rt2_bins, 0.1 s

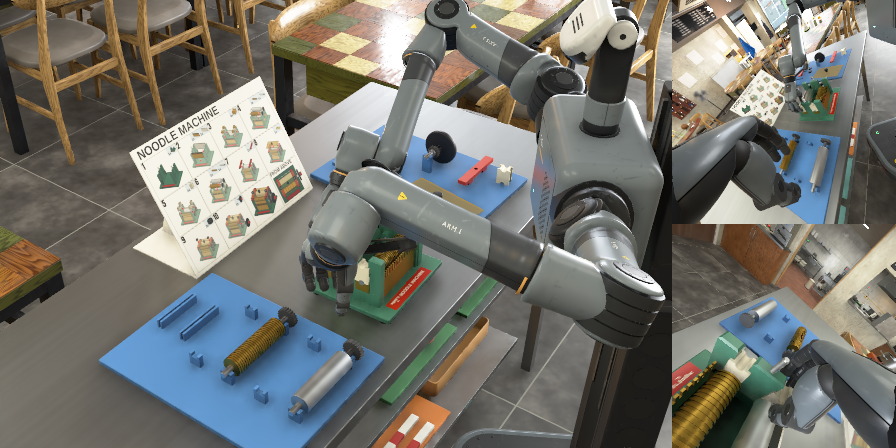R 510 -29 110, 1 -2 -100, 46 89 -2, 31, tips 16 22 123, 26 69 125, 6 69 125, -14 65 121. L 469 360 342, -1 0 -100, -34 94 0, 41, tips 16 -18 124, 26 -75 125, 6 -76 124, -15 -75 121. Base. Camera 376 1322 1172, 8 -80 -59, -100 -10 0

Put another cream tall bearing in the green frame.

0 128 128 137 128 128 128 172 128 129 128 128 128 128 128 129 128 128 130 128 128 128 128 128 128 128 145 128 128 128 128 128 128 128 128 128 128 128 128 128 128 128
